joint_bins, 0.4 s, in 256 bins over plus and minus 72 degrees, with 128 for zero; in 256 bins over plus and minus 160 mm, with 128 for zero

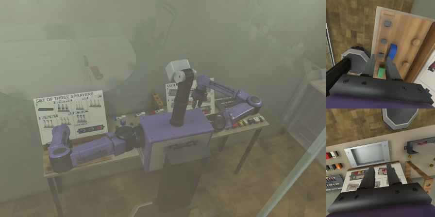R joints 132 82 51 124 -49 -109 73, 406 -336 274, 1 0 -100, -4 100 0, 34. L joints 88 105 67 108 -75 -78 -62, 327 539 93, 0 0 -100, 100 3 0, 31. Torso joints 824. Base. Camera -716 455 1361, 68 -33 -65, -34 -93 12

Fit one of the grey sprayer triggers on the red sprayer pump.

128 128 128 128 128 128 128 92 127 124 124 124 125 135 126 85 128 128 128 128
